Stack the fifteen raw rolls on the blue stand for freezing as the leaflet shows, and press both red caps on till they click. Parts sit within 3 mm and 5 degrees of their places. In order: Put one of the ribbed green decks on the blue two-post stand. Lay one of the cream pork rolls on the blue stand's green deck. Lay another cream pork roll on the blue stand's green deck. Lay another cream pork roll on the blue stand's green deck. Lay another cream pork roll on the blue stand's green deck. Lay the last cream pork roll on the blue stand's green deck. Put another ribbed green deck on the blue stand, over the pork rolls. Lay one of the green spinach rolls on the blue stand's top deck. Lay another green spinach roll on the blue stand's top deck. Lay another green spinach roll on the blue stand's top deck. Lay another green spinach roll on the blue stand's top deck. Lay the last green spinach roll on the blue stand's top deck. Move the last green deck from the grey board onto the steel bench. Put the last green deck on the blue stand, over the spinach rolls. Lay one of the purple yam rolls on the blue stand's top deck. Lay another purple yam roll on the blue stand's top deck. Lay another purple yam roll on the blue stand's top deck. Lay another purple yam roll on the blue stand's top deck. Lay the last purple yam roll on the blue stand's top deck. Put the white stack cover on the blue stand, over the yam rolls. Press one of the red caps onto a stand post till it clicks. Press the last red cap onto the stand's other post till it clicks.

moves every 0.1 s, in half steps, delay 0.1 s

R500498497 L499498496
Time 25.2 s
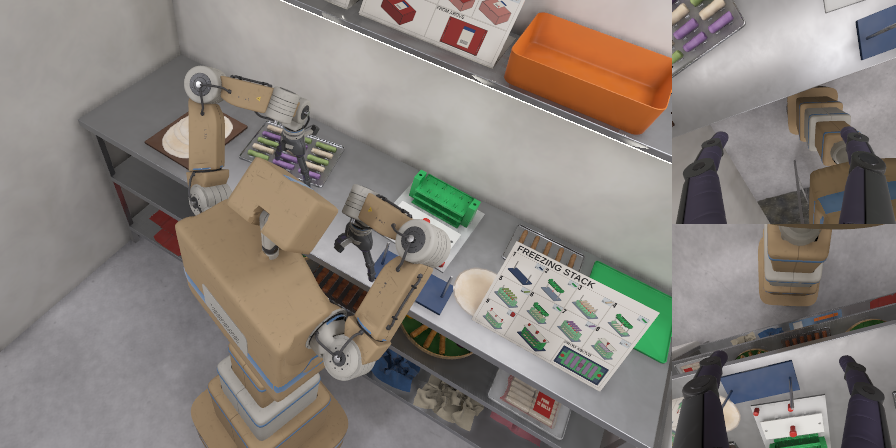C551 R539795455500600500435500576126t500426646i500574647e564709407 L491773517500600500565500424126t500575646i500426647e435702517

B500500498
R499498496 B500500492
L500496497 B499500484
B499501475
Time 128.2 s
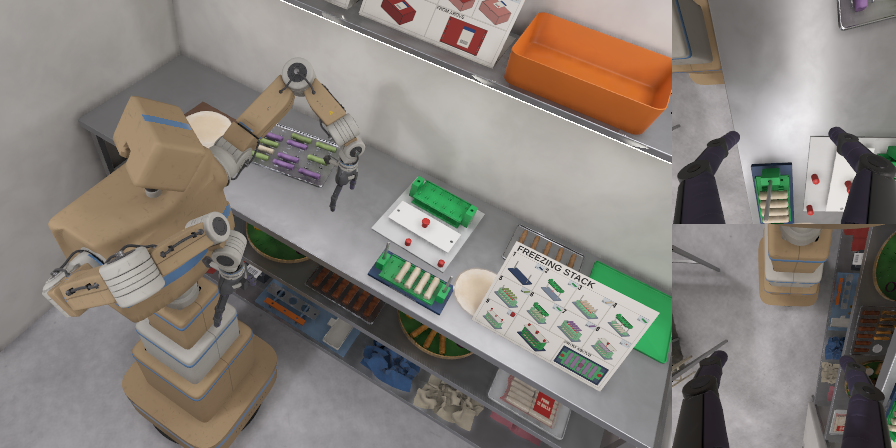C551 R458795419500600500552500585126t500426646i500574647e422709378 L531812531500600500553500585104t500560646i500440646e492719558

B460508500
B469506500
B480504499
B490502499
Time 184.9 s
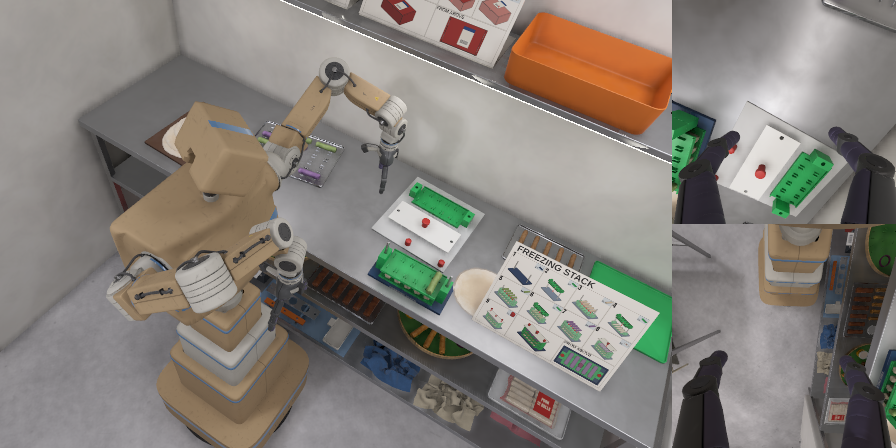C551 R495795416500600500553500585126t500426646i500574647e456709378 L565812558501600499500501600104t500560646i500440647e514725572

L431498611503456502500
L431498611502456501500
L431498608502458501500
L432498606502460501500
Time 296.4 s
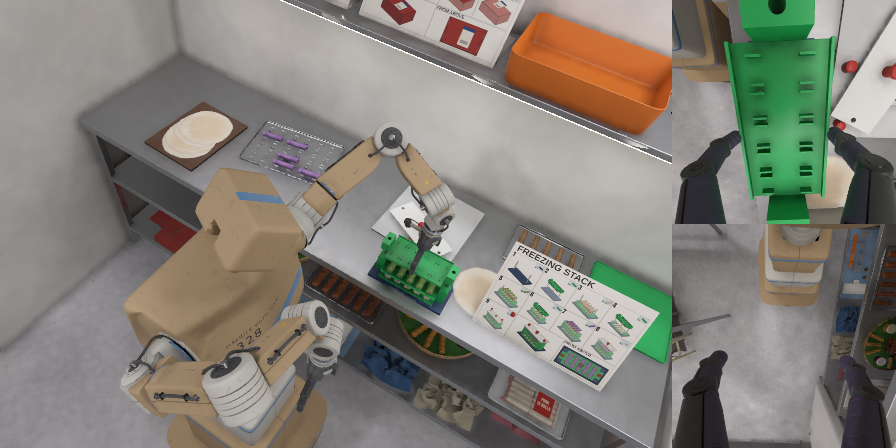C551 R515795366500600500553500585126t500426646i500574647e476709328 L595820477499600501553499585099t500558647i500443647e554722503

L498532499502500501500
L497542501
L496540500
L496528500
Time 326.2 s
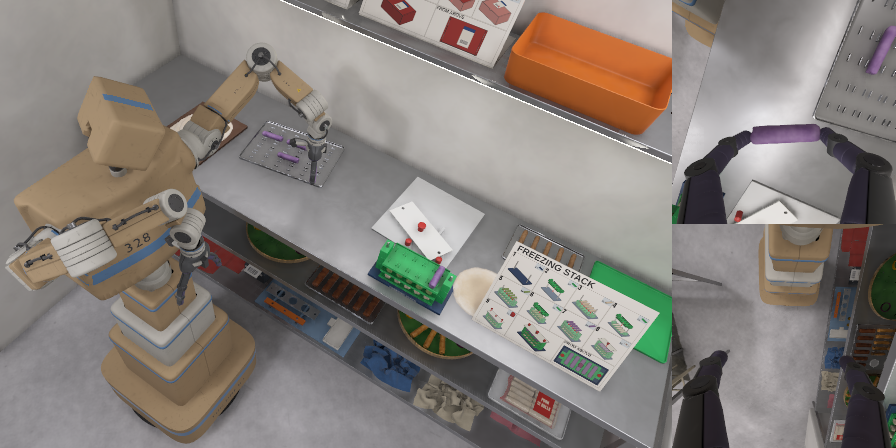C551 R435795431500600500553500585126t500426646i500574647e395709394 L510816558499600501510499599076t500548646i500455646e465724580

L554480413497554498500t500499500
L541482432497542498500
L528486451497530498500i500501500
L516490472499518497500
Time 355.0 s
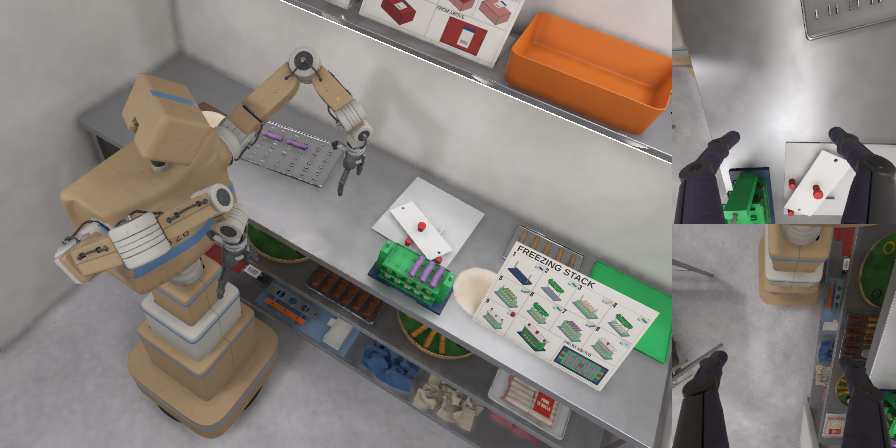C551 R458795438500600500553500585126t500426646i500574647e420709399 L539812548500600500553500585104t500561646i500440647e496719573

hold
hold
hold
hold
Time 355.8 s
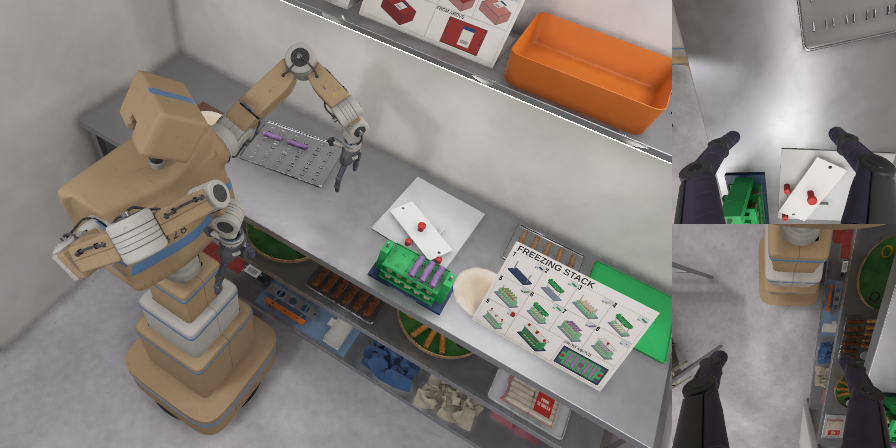C551 R457795440500600500553500585126t500426646i500574647e418709403 L536812552500600500549500587104t500561646i500440647e493720579

L449502588500454500500
L441504598500448500500e436516567
L437506605502444501500e428502553
L436504606502442501500e425496542
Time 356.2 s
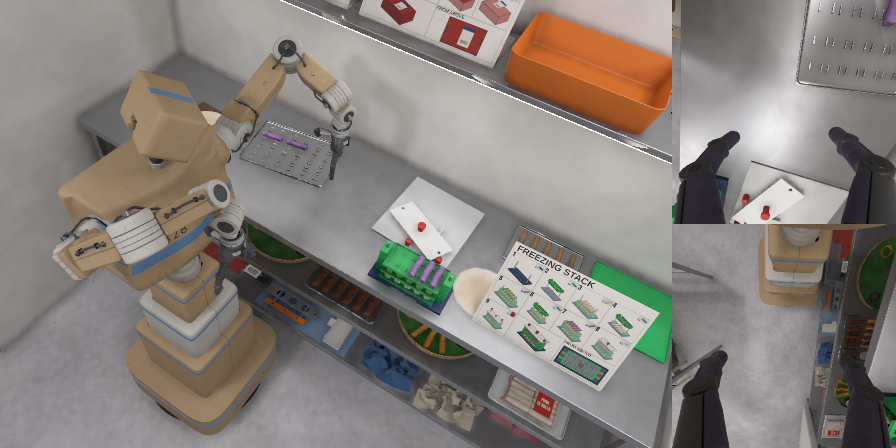C551 R457795441500600500553500585126t500426646i500574647e418709402 L526813571500600499518501598104t500561646i500440647e482724593

L436506606502442501500
L436506606502442501500
L435506608502442501500
L435504608502442501500
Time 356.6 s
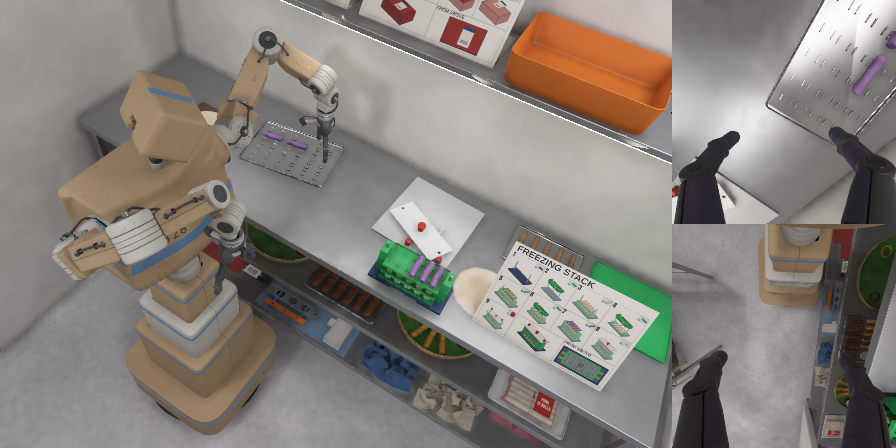C551 R457795440500600500553500585126t500426646i500574647e418709402 L513815593500600499475501597104t500561646i500440647e465724602

L438504607502442501500
L439510606502444501500
L441518602502444501500
L444536597503442502500
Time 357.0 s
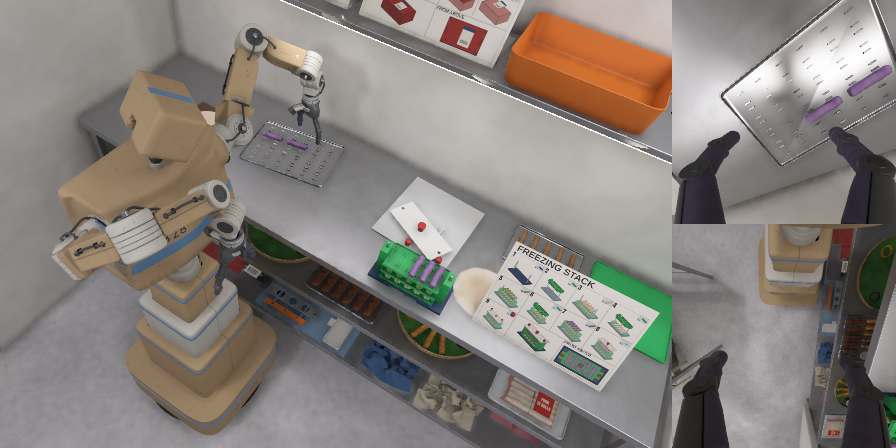C551 R457795440500600500553500585126t500426646i500574647e418709402 L500818616500600498438501578104t500561646i500440647e452724605

L450556582503444502500
L466572554503452499500
L481574528503460499500
L490560513503470499500
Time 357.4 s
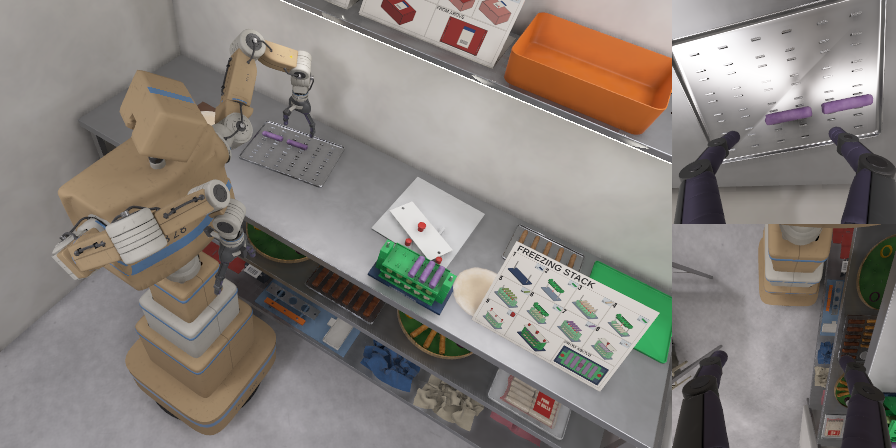C551 R457795440500600500553500585126t500426646i500574647e418709402 L492831631500600499413501549104t500561646i500440647e448731609

L494540506503480499500
R497498498 L496522502500490500500
L497510501500496500500
L498504499
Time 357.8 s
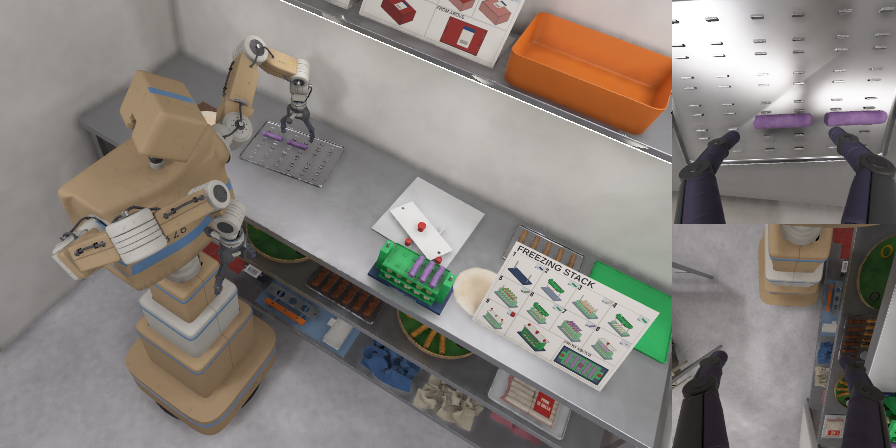C551 R457795440500600500553500585126t500426646i500574647e418709402 L491839633500600499407500537104t500561646i500440647e450738611

hold
hold
hold
L498512499t500495500i500504500
L499526497
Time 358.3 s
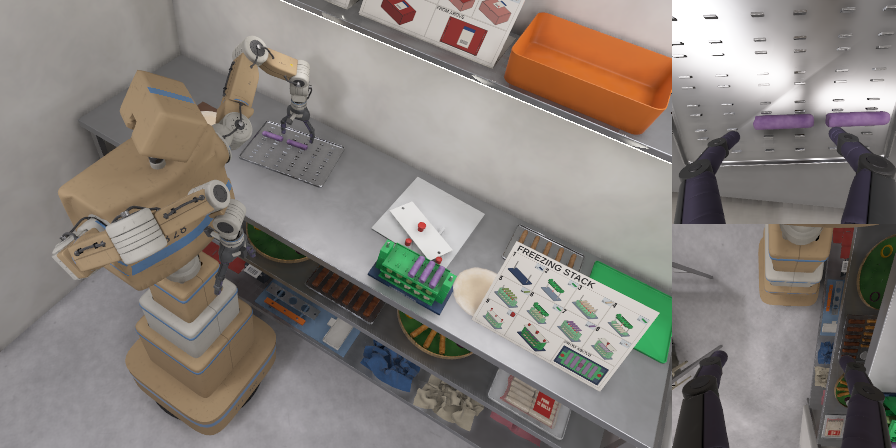C551 R457795440500600500553500585126t500426646i500574647e418709402 L491840633500600500407500537104t500561646i500440647e450738611

L499530497i500504500
L498530499503502499500t500497500i500504500
L497524498t500499500i500501500
L498518496i500504500
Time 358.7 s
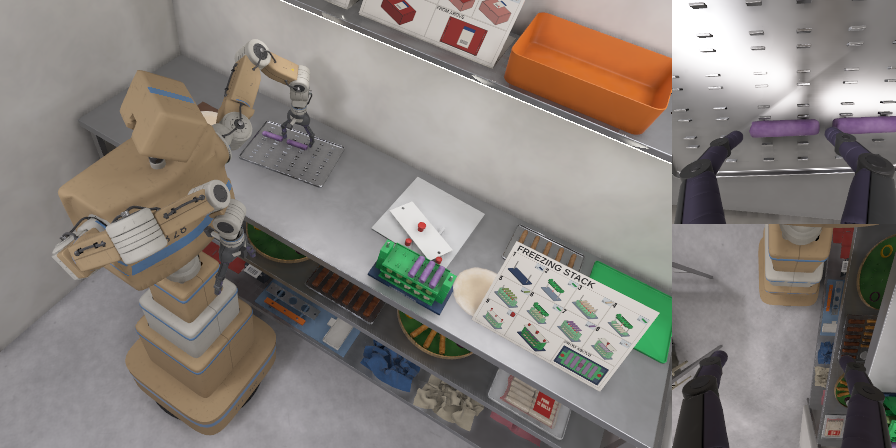C551 R457795440500600500553500585126t500426646i500574647e418709402 L491847633500600500407500537095t500556646i500444647e452742612

L497508498t500502500i500501500
L497500501t500501500i500499500
Li500498500
hold
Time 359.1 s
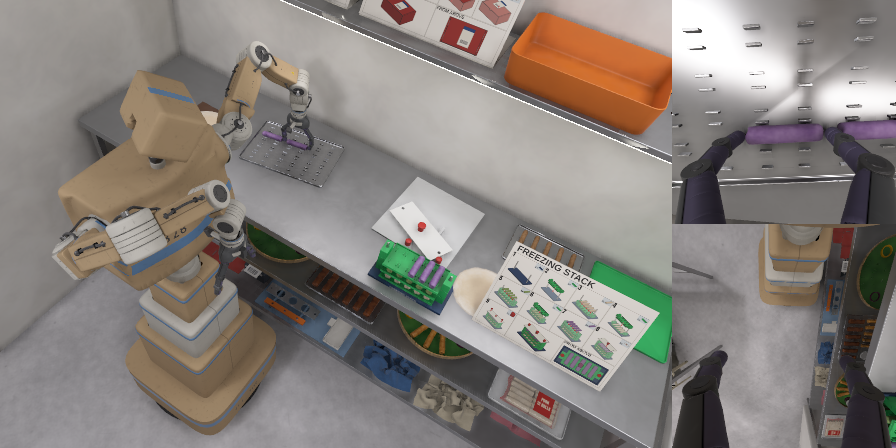C551 R457795440500600500553500585126t500426646i500574647e418709402 L491849633500600501407500538094t500556646i500445647e453744612

Lt500494500i500504500
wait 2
Li500505500
Lt500503500i500501500
Lt500499500i500505500
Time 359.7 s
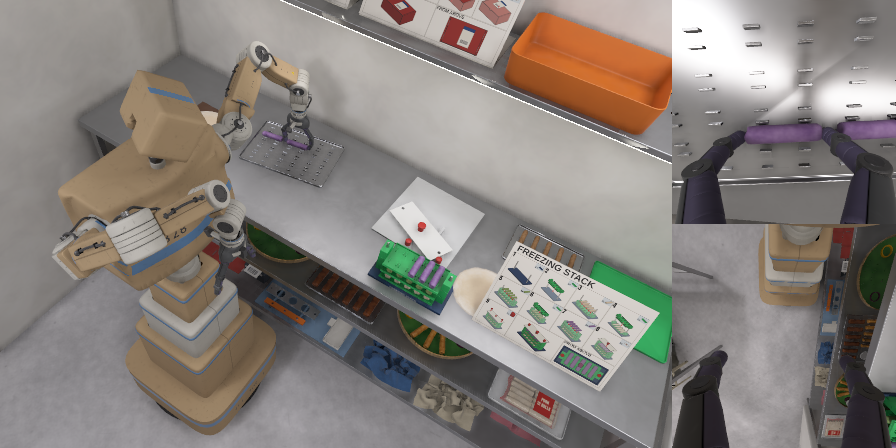C551 R457795440500600500553500585126t500426646i500574647e418709402 L491849633500600501407500538086t500551646i500448647e453744612

L497494498t500496500i500508500
L497484498t500494500i500510500
L498466499t500493500i500510500
L498438499500512500500
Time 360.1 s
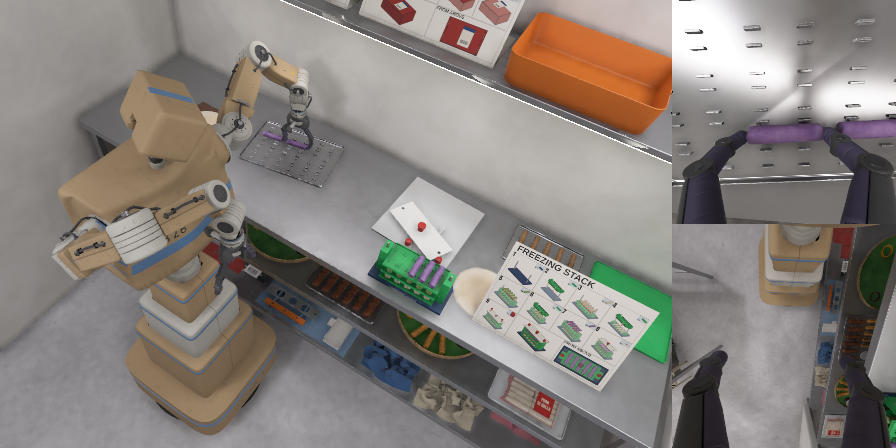C551 R457795440500600500553500585126t500426646i500574647e418709402 L491848633500600501407500538084t500552646i500451647e452743612

L498414496500526500500t500493500
L505400480498542499500
L516400461497554501500
L534424429499562502500
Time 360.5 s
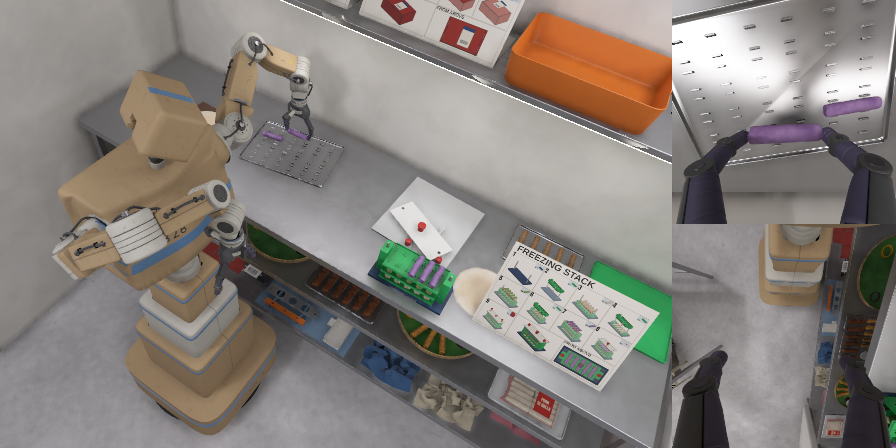C551 R457795440500600500553500585126t500426646i500574647e418709402 L492832631501600501415500553081t500550646i500452647e449733609

L547452402500566500500t500494500i500509500
L551472391500564500500
L553478388497564501500
L553480388497562501500
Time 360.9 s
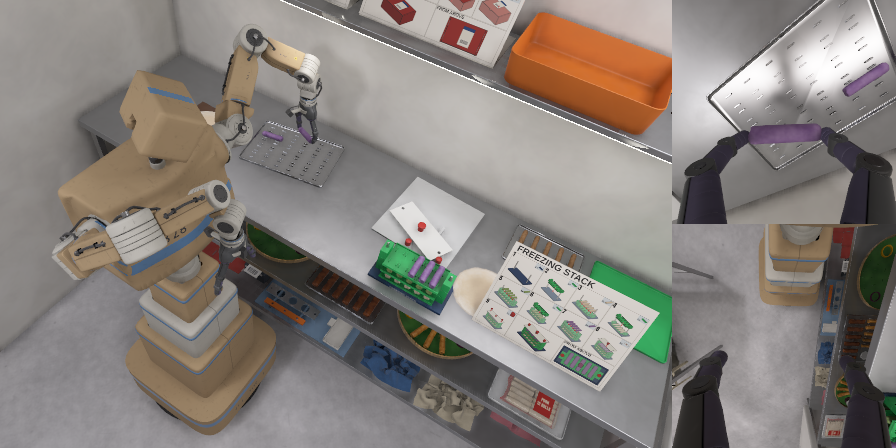C551 R457795440500600500553500585126t500426646i500574647e418709402 L501821613500600501448499586079t500549646i500454647e453724605

L553480388497562501500
L552480389498562499500t500494500i500509499
L553478388498564499500
L553478388498564499500
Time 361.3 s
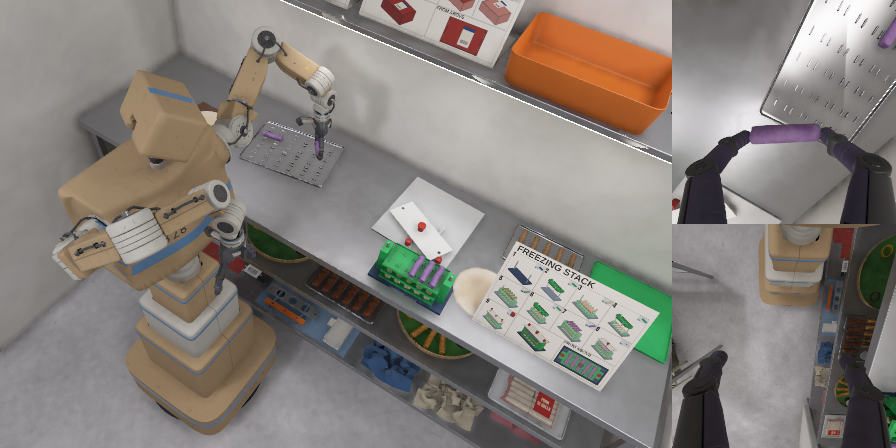C551 R457795440500600500553500585126t500426646i500574647e418709402 L513817589500600501492499600077t500548646i500455647e465723601

L552480389498562499500i500506500
L547480402498554499500t500496500i500504500
L541482417498546499500t500497500i500503500
L530486436498536499500t500498500i500502500
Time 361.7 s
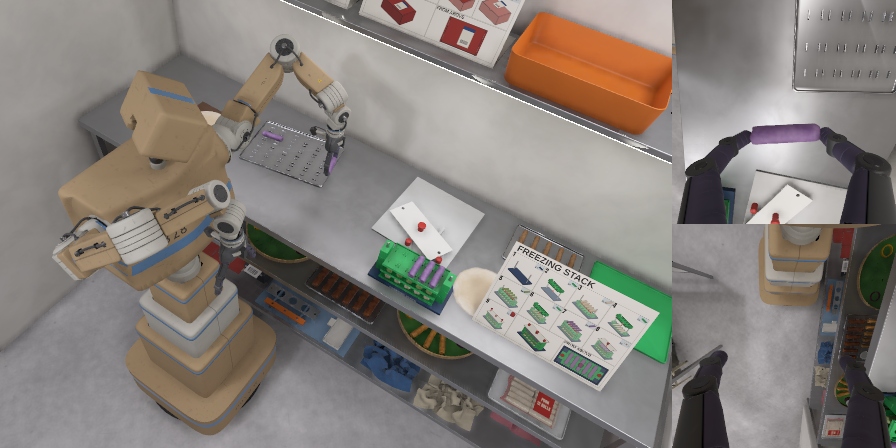C551 R457795440500600500553500585126t500426646i500574647e418709402 L525813567500600501536499593076t500548646i500455647e481724593

L519490455498524499500i500501500
L508492479t500499500
L500494493498504499500
Li500501500
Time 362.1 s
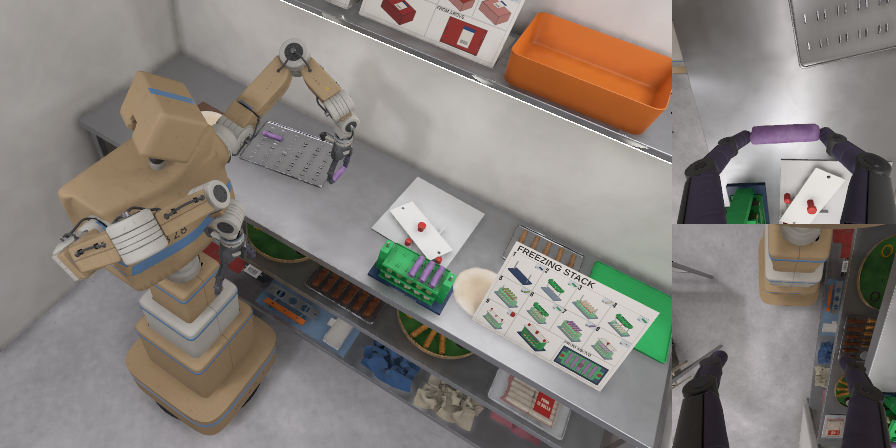C551 R457795440500600500553500585126t500426646i500574647e418709402 L530812557500600501553499585077t500548646i500454647e488721586

L498496499498500499500
L498496499t500499500
Lt500498500i500503500
Li500504500 B502499500
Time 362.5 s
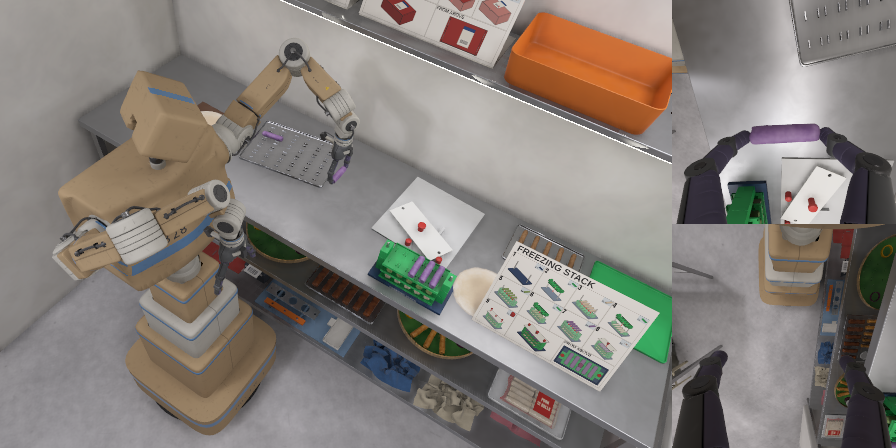C551 R457795440500600500553500585126t500426646i500574647e418709402 L530812557500600500553500585078t500548646i500454647e487721586

Lt500497500i500506500 B507497500
Lt500496500 B513495500
B519493500
Lt500497500i500504500 B524491500
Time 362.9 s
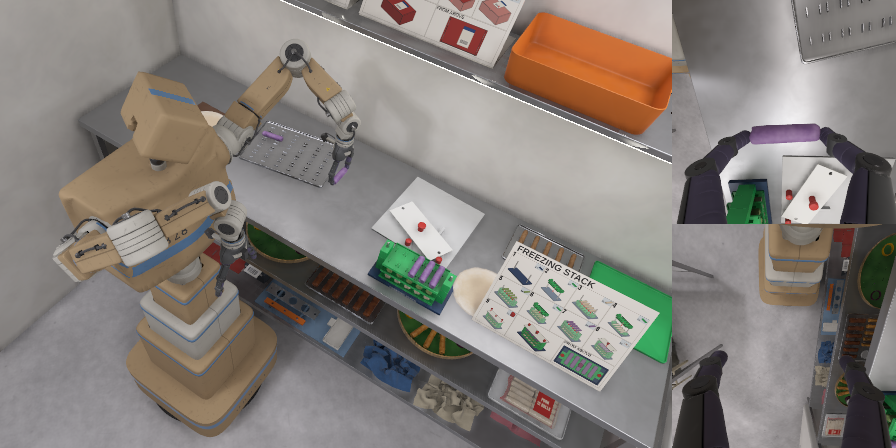C551 R459795438500600500553500585126t500426646i500574647e420709400 L531812555500600500553500585077t500548646i500455647e489721583

Li500503500 B529489501
Lt500498500 B533487501
Li500502500 B537485500
Lt500499500 B541484500
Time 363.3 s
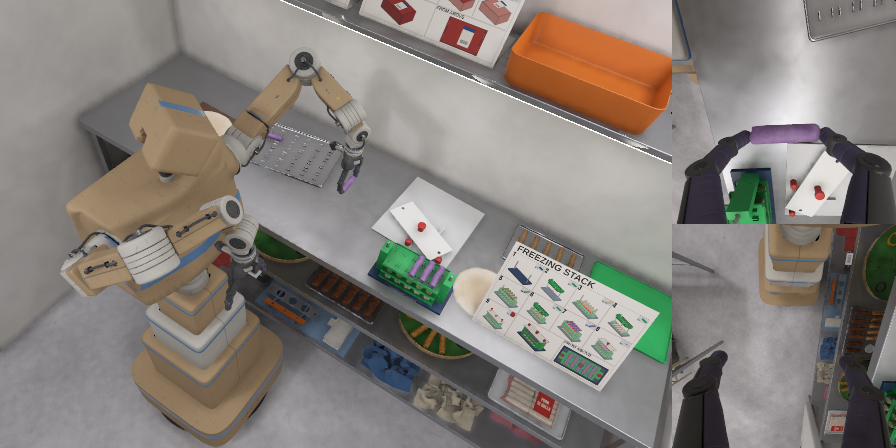C551 R467795428500600500553500585126t500426646i500574647e428709390 L539812544500600500553500585077t500548646i500455647e497721573

B543483500
Lt500498500i500503500 B545482500
Lt500497500i500504500 B547482500
B550481500
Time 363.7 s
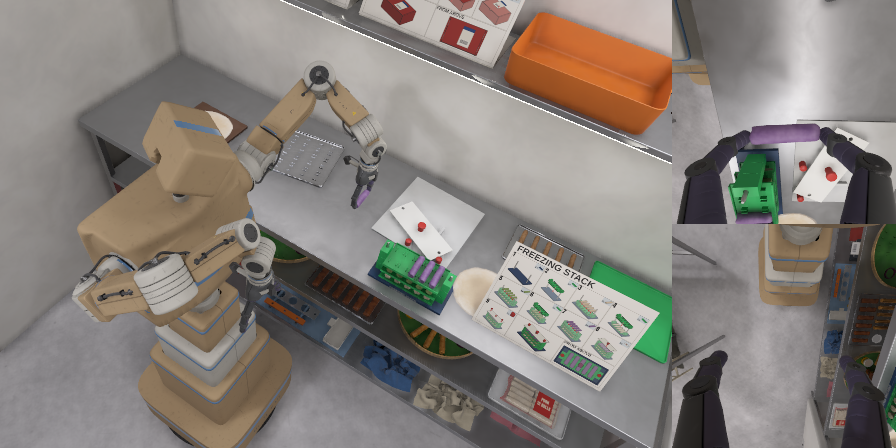C551 R478795412500600500553500585126t500426646i500574647e439709374 L551812529500600500553500585077t500548646i500454647e508721558

B549481500
B547482501
B547482501
B545482500
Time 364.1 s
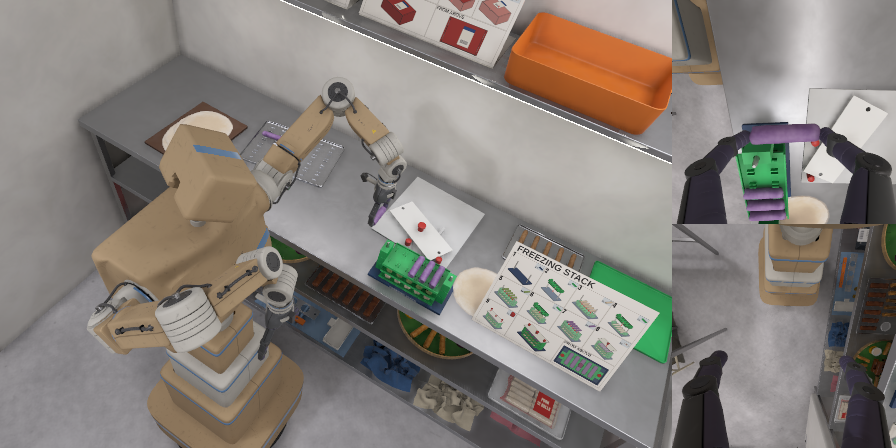C551 R492795394500600500553500585126t500426646i500574647e452709357 L564812511500600500553500585077t500548646i500454647e521721540

B543483500
B539485500
Lt500498500i500503500 B536486500
B531488500
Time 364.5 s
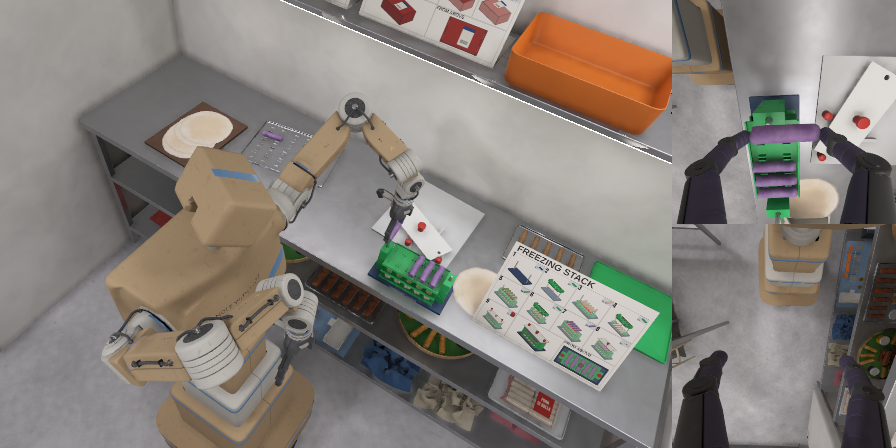C551 R503795379500600500553500585126t500426646i500574647e464709341 L576812495500600500553500585077t500548646i500454647e533721525

B527489500
B521492500
B517494500
B511496500
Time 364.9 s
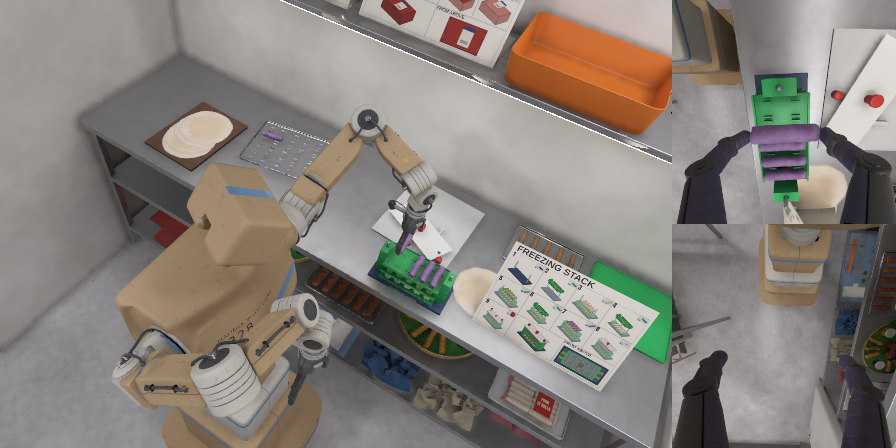C551 R511795369500600500553500585126t500426646i500574647e472709331 L583812485500600500553500585077t500548646i500454647e540721515

Lt500497500i500504500
hold
hold
hold
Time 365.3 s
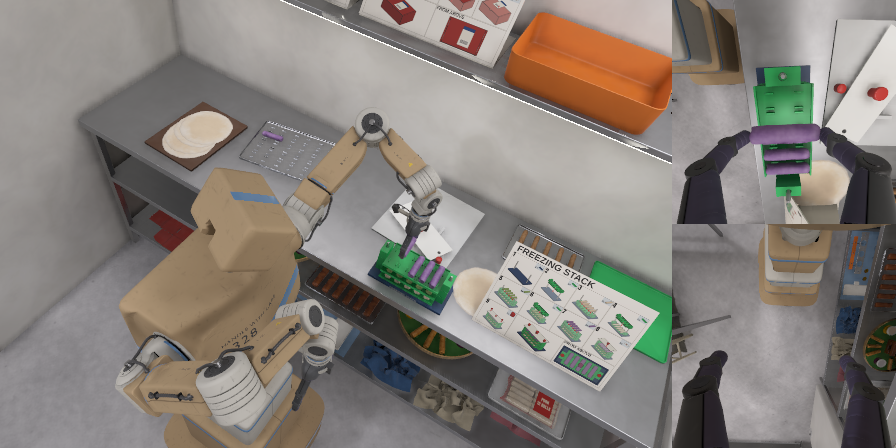C551 R513795367500600500553500585126t500426646i500574647e473709329 L585812483500600500553500585077t500548646i500454647e542721513

hold
Lt500498500i500503500
hold
hold
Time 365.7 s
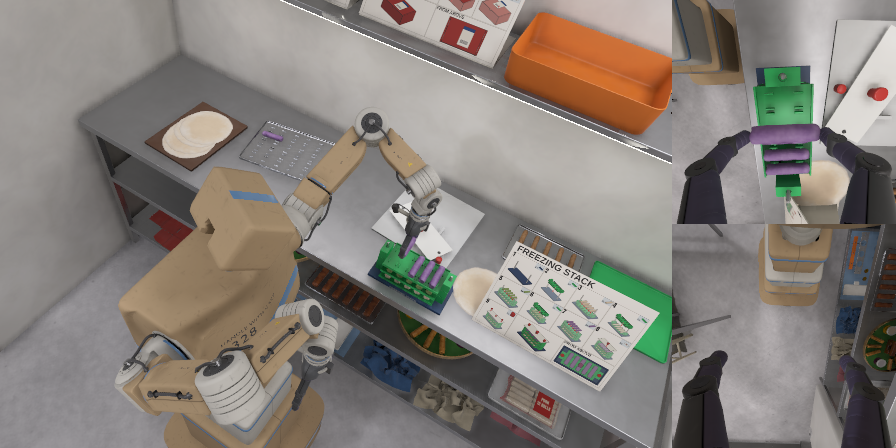C551 R513795366500600500553500585126t500426646i500574647e474709328 L585812483500600500553500585077t500548646i500454647e542721512

L505516496
L512534491
L509542492
L502538497
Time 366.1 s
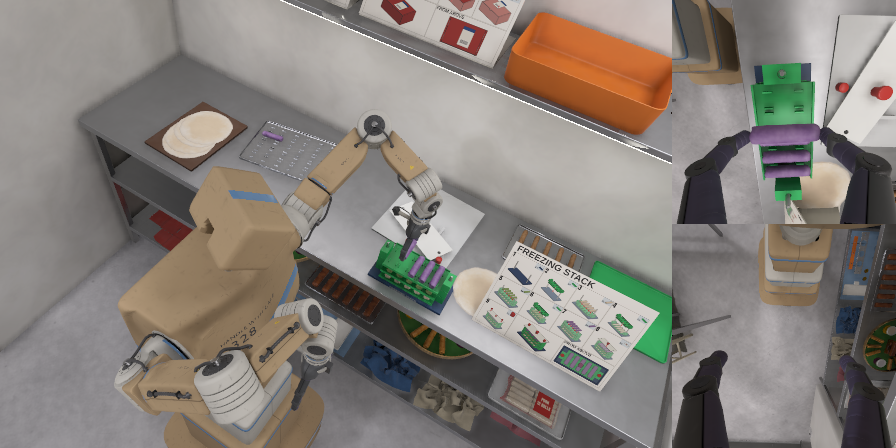C551 R512795367500600500553500585126t500426646i500574647e473709329 L586815482500600500553500585077t500548646i500454647e545723511

L497524498
L496512500
L496504500
hold
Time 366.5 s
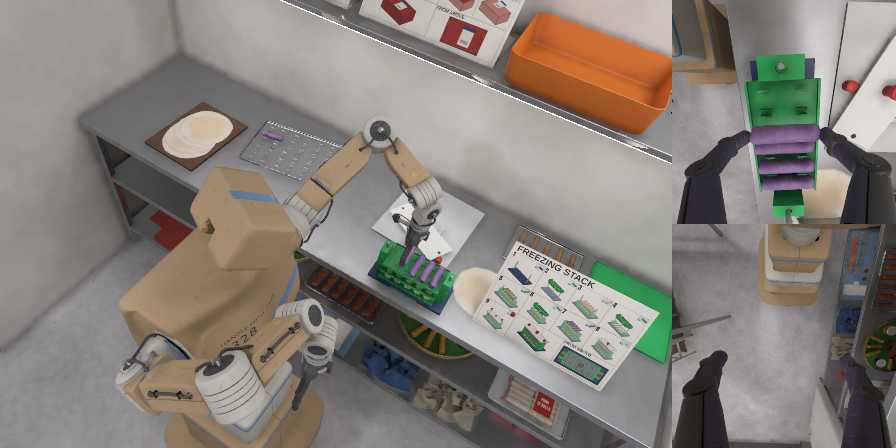C551 R513795367500600500553500585126t500426646i500574647e473709329 L587822482500600500553500585077t500548646i500454647e547726511

hold
L498498499
hold
hold
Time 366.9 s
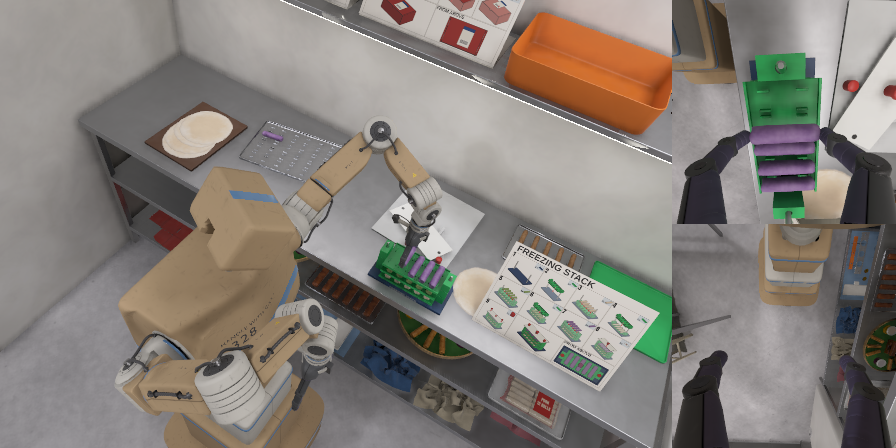C551 R513795367500600500553500585126t500426646i500574647e473709329 L587823482500600500553500585077t500548646i500454647e547726511

L496510500
L495524497
L495528497
L497522498
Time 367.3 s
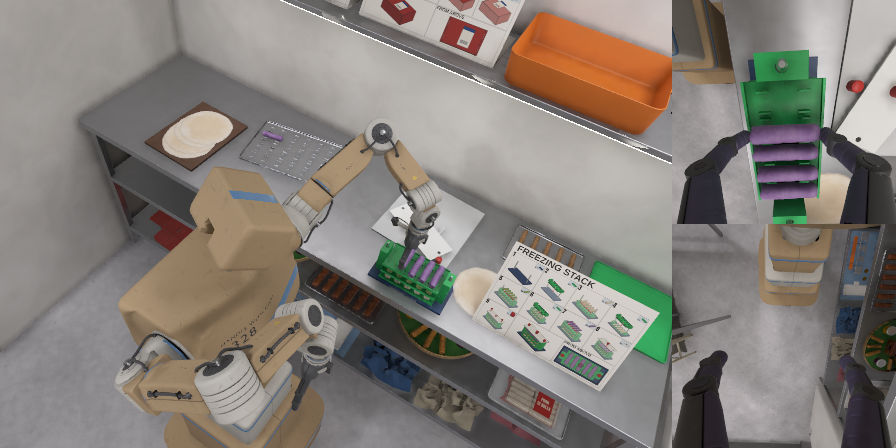C551 R513795367500600500553500585126t500426646i500574647e473709329 L587826482500600500553500585077t500548646i500454647e549728511

L497510501
L497500501
Lt500497500i500504500
Li500505500
Li500504500
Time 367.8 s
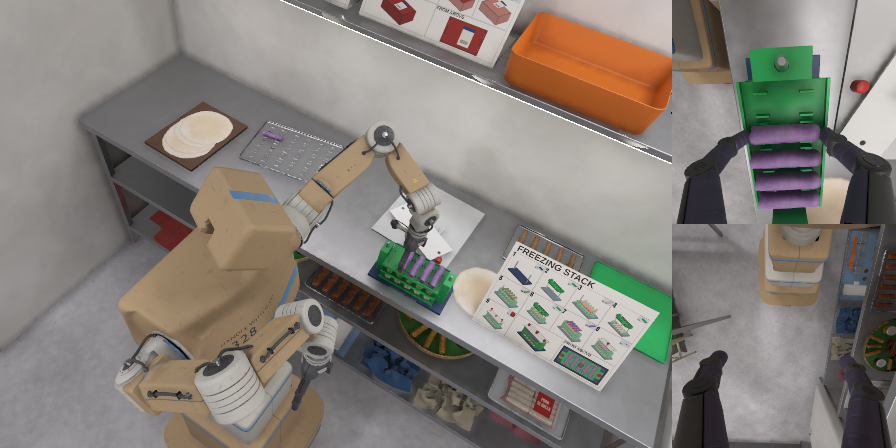C551 R513795367500600500553500585126t500426646i500574647e473709329 L587829482500600500553500585077t500548646i500454647e550730511

Lt500499500i500501500
L496494500t500501500i500499500
Lt500504500i500496500
Lt500506500i500495500
L498494499t500513500i500487500
L498490499t500509500
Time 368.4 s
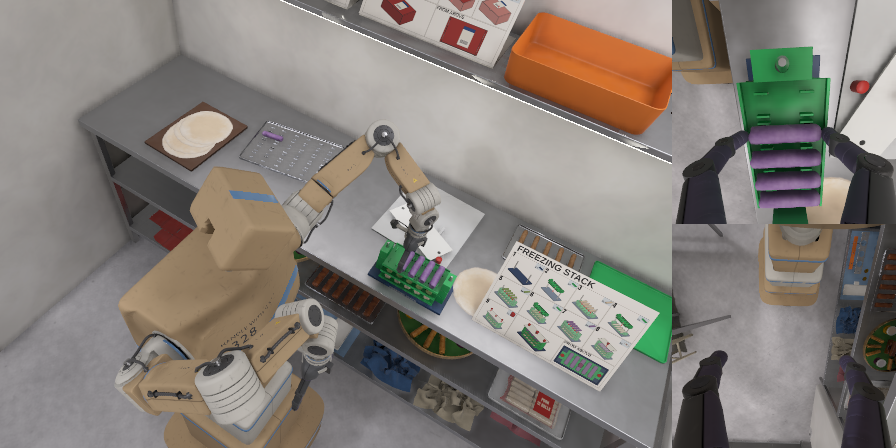C551 R513795367500600500553500585126t500426646i500574647e473709329 L587829482500600500553500585086t500553646i500450647e550730511

L497476501
L496458500
L496438500i500499500
L496428500
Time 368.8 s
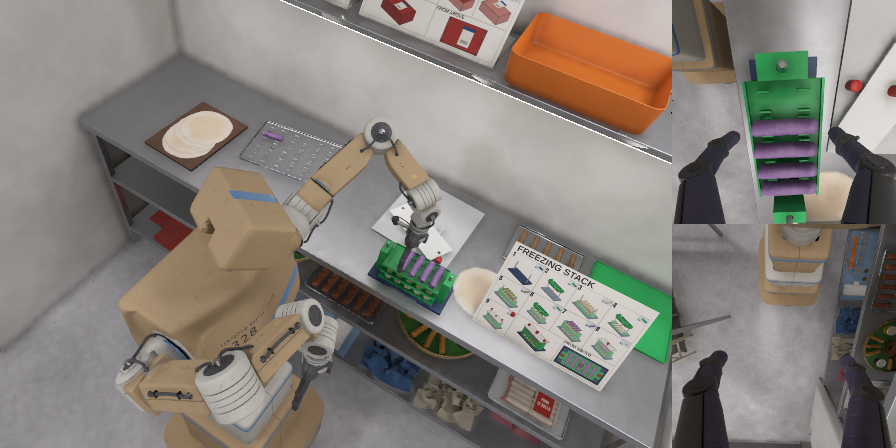C551 R513795367500600500553500585126t500426646i500574647e473709329 L587823482500600500553500585103t500560646i500440647e548727511

L497438498
L498458499
L497476501
hold
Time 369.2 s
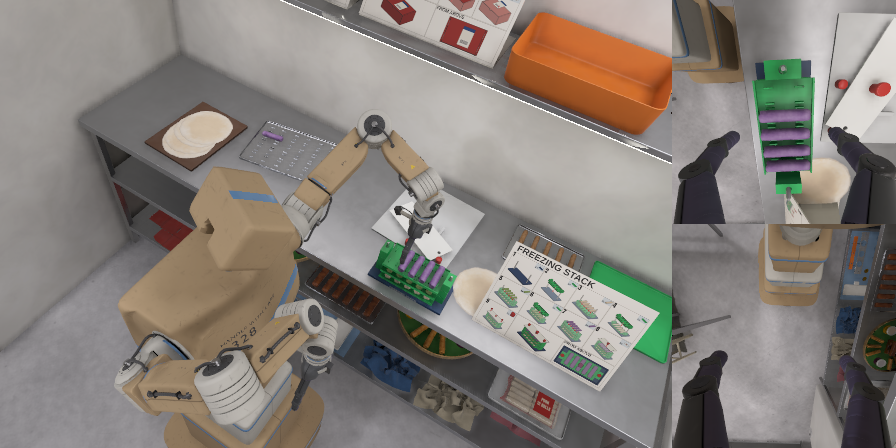C551 R513795367500600500553500585126t500426646i500574647e473709329 L587812482500600500553500585104t500560646i500440647e544721511

hold
hold
B498500500
B493502500
L496496500 B485504500
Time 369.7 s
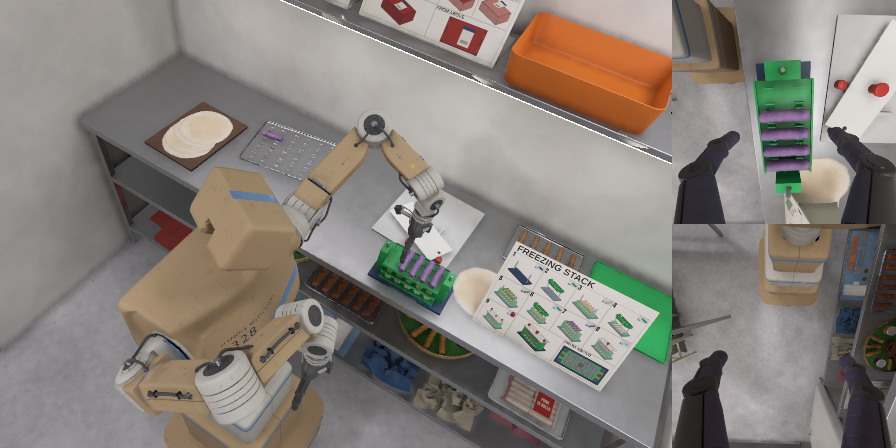C551 R512795367500600500553500585126t500426646i500574647e473709329 L586812482500600500553500585104t500560646i500440647e543721511

B477507500
B469509500
B461510500
B454512499
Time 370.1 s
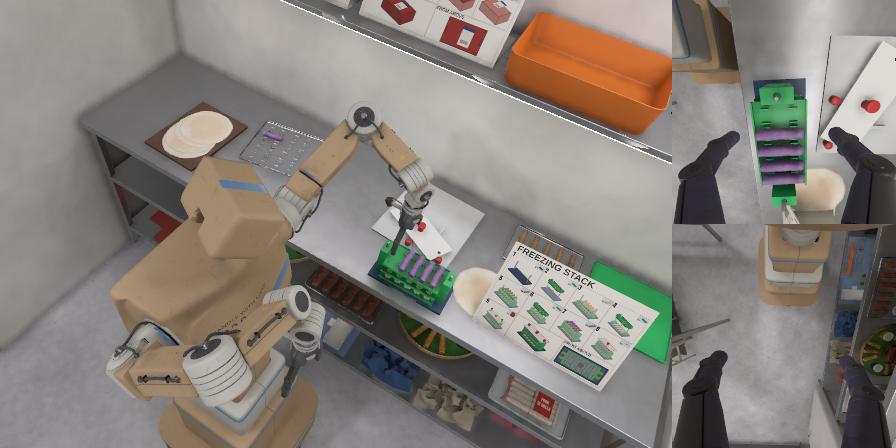C551 R505795376500600500553500585126t500426646i500574647e467709336 L579812491500600500553500585104t500560646i500440647e537721518

B448514499
B444516500
B437517500
B434518500
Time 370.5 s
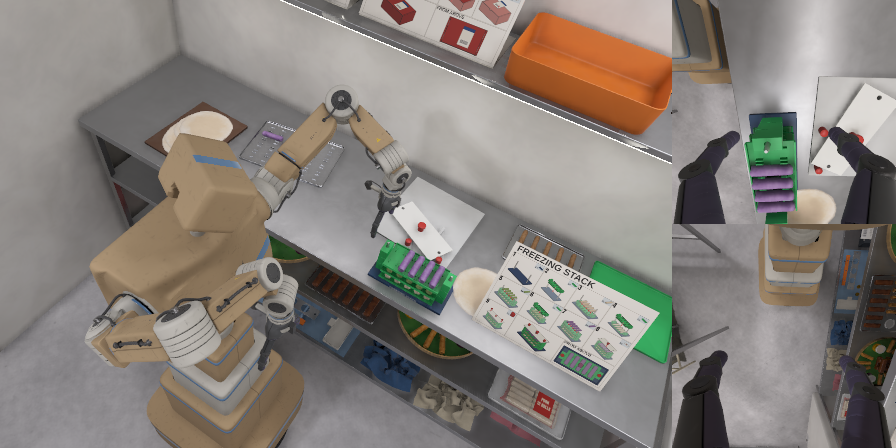C551 R489795392500600500553500585126t500426646i500574647e452709352 L563811507500600500553500585104t500560646i500440647e522721534

B433518500
B431519500
B430519499
B431519499
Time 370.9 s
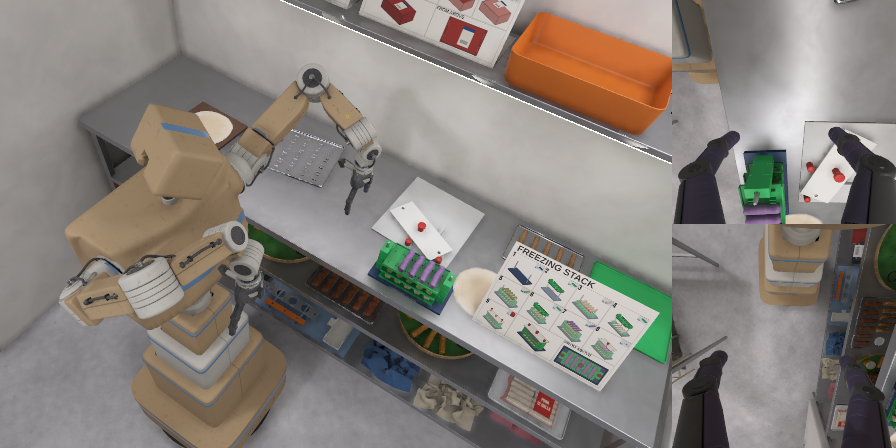C551 R468795414500600500553500585126t500426646i500574647e431709374 L542811529500600500553500585104t500560646i500440647e502721556

B433519500
B435518500
B438517500
B442516500
